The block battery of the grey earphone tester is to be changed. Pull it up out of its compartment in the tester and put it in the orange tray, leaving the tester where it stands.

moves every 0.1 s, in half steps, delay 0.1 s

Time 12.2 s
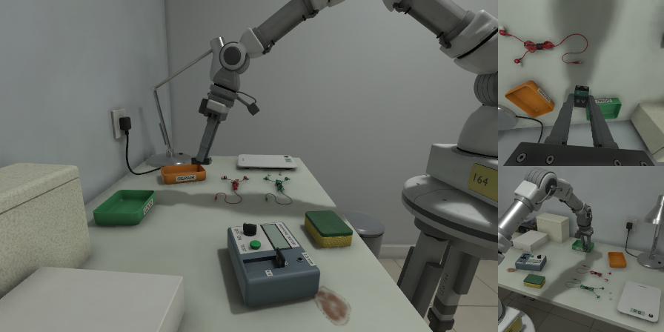C517 R471548418467594497487492401026e566443411

R451518618508514500500
R450524616508514500500
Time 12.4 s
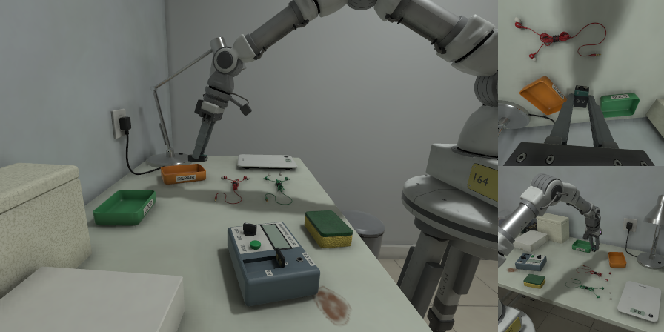C517 R467549429468595500482494402026e563448415

R452530614507516502500
R457532604507514502500
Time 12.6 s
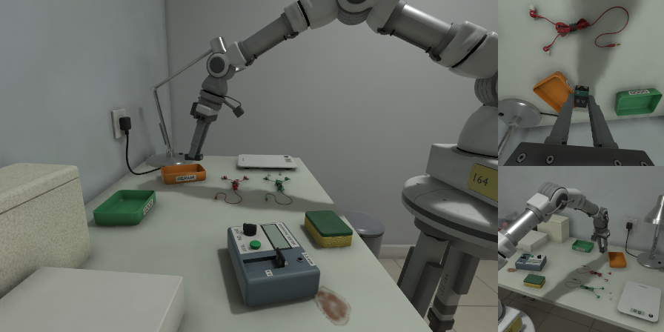C517 R462552441468595504478497403026e559455418

R463536588506512500500
R473534566504510501500
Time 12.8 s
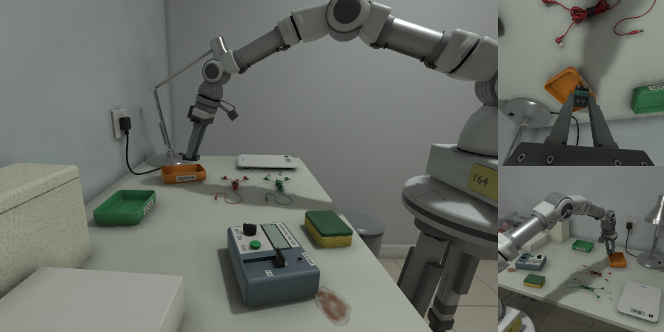C517 R459555450468594507473498404026e556463421

R482532545502506501500
R490520524502504501500
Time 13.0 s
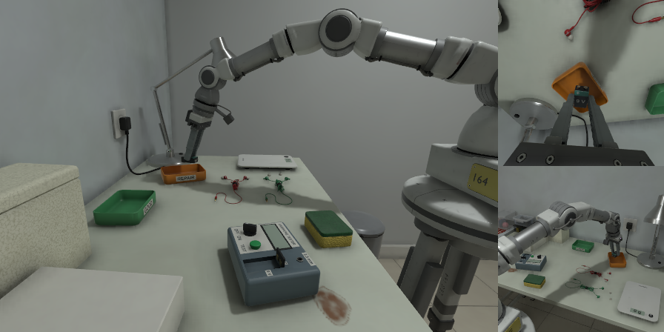C517 R456559456468594509470499405026e554472423

R495514510
R497504503
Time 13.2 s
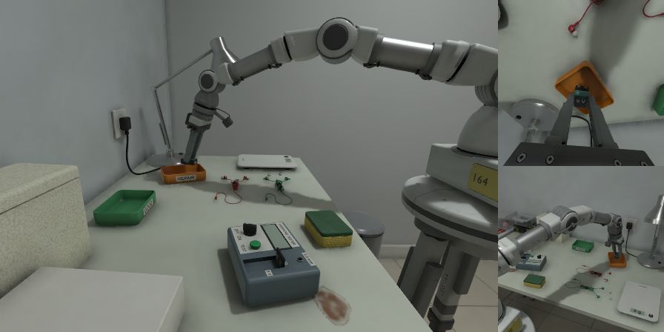C517 R456560458468594510469500405026e553476424

hold
hold
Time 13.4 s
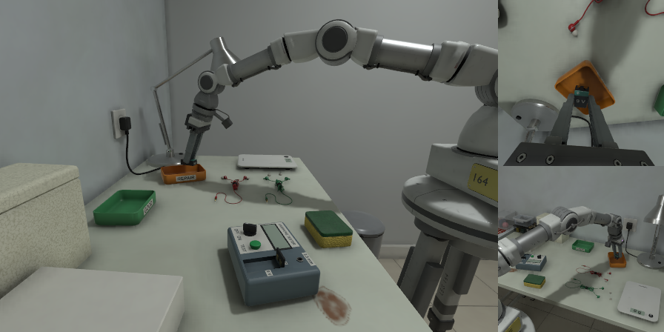C517 R455561458468594510469500405026e553477424

hold
R500512500
R500526500
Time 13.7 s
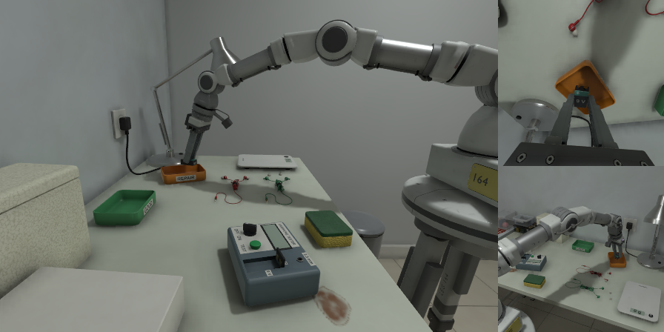C517 R455561458468594510469500405026e553477424

R500538500
R500540500
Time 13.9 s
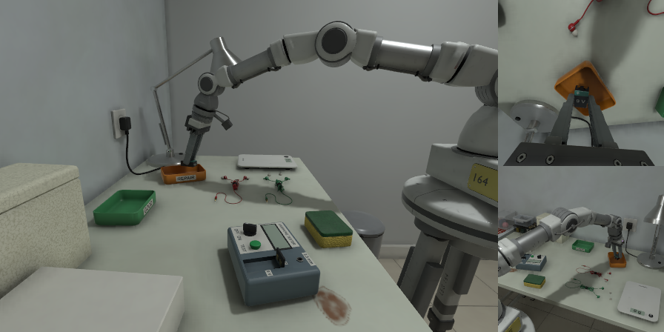C517 R455563458468594510469500405026e552479424

R500538500
R500532500
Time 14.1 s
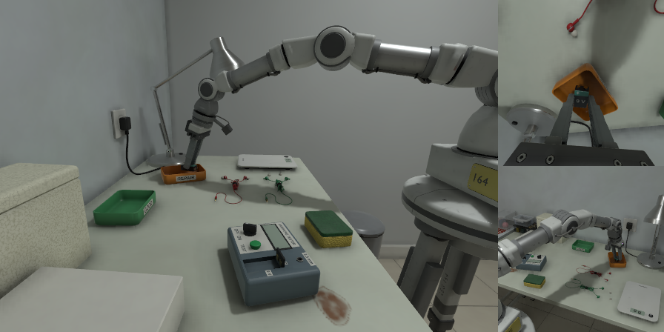C517 R455567458468594510469500405026e552481424

R500522500
R500514500
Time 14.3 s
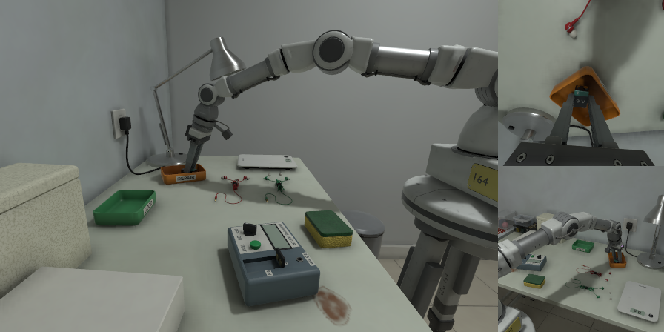C517 R455570458468594510469500405026e552483424

hold
hold
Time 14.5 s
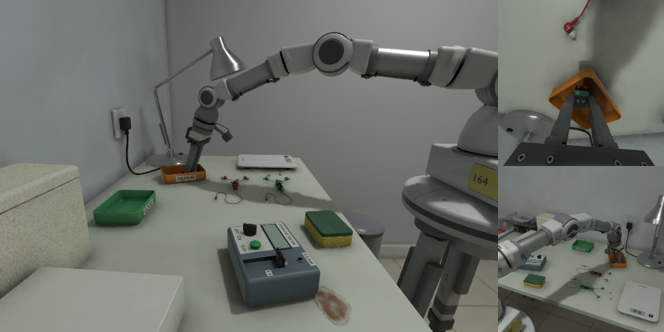C517 R455571458468594510469500405026e552484424

R500506500500500500511
hold
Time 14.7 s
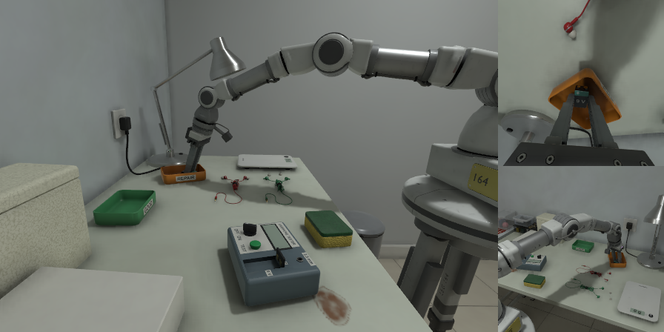C517 R455571458468594511469500405026e551484424

hold
hold
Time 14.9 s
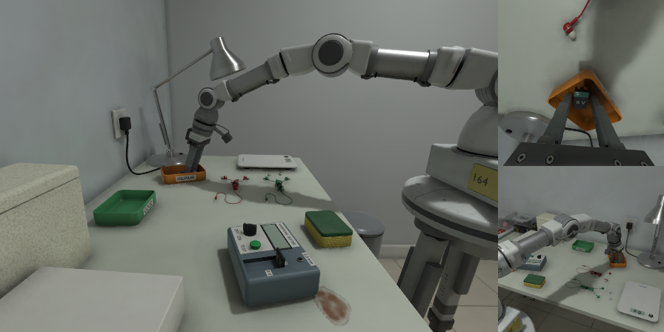C517 R455572458468594511469500405037e551484424

R500496500
R504486499
R506470498
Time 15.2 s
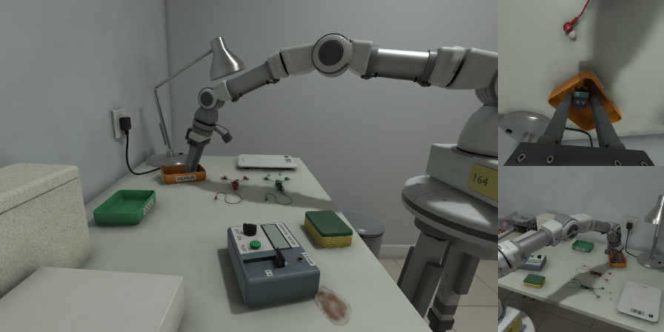C517 R455572458468594511469500405037e551484424

R512444497
R517424493
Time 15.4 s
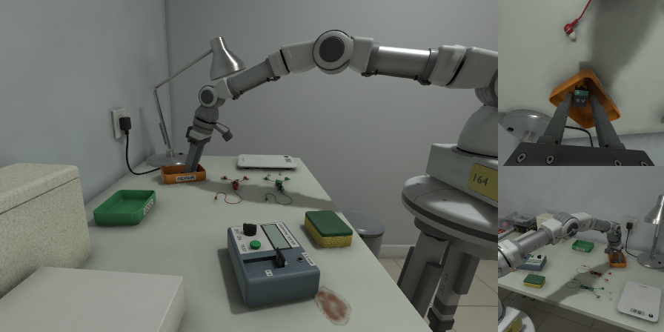C517 R456569458468594511469500405037e552481424

R526402490
R535396486500500500533
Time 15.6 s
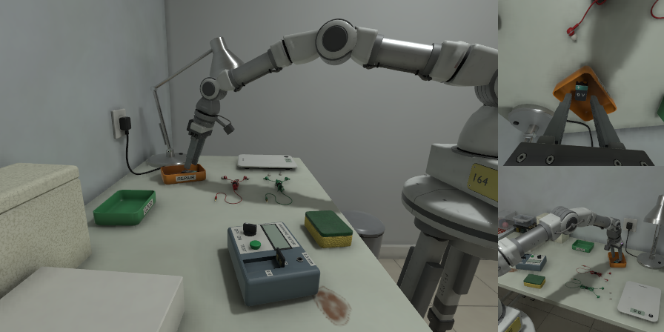C517 R457563458468594511469500405037e553475424

R544400485
R547416482499500498540
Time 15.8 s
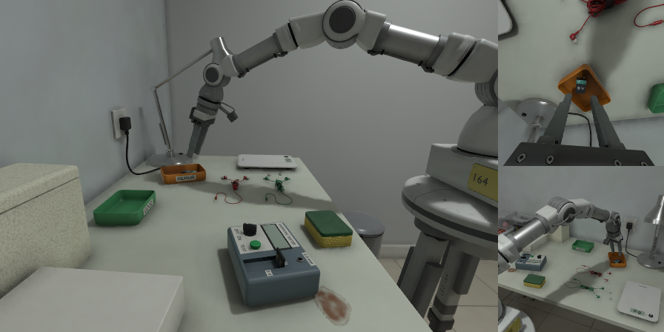C517 R460553457468594511469500405037e557465423

R540440486499500498529
R528460490
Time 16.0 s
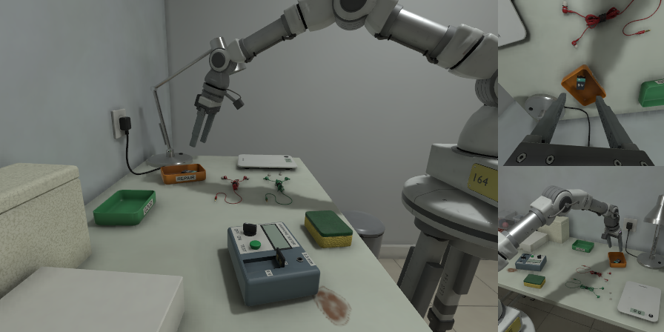C517 R465545455468594511469500405065e561455421

R515482494
hold
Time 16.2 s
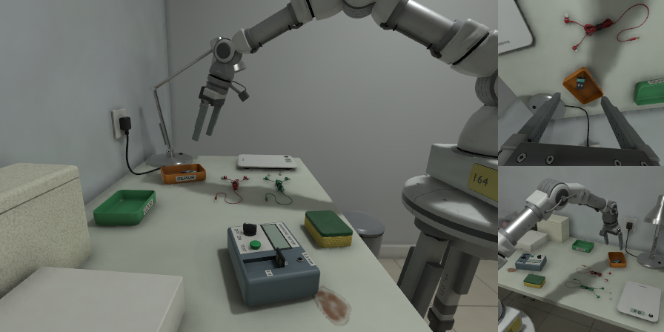C517 R468540454468594511469500405080e563450420

hold
hold
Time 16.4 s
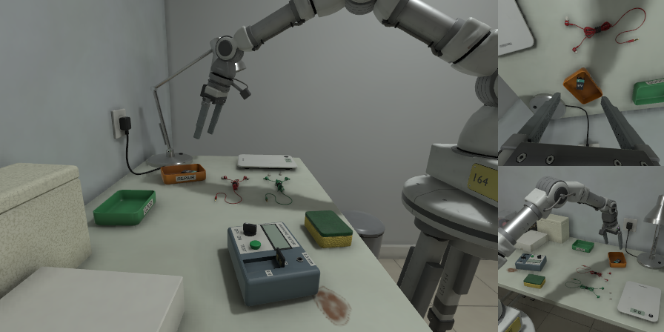C517 R468539453468594511469500405080e564449420

hold
hold
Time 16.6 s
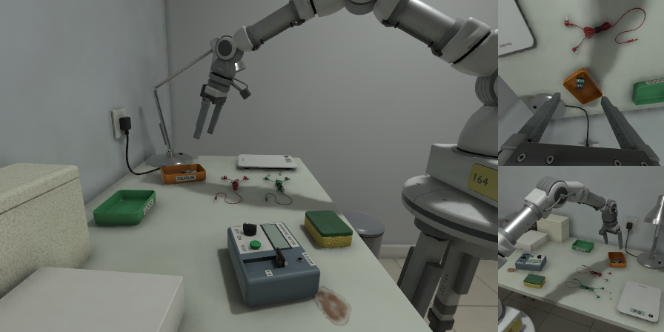C517 R468539453468594511469500405080e564449420

hold
hold
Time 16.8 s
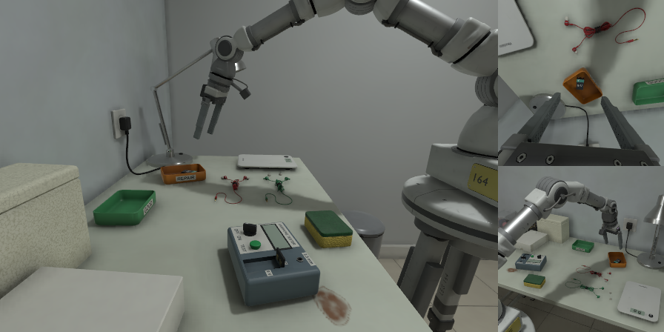C517 R468539453468594511469500405080e564449420

hold
hold
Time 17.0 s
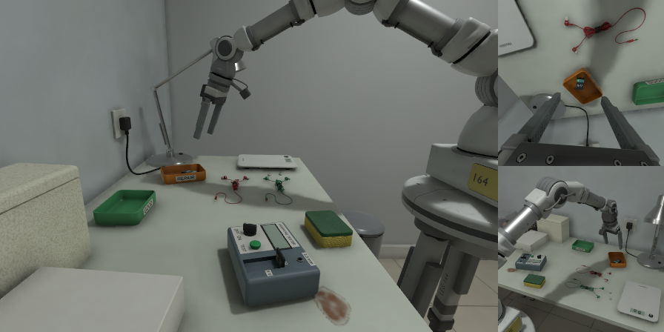C517 R468539453468594511469500405080e564449420

hold
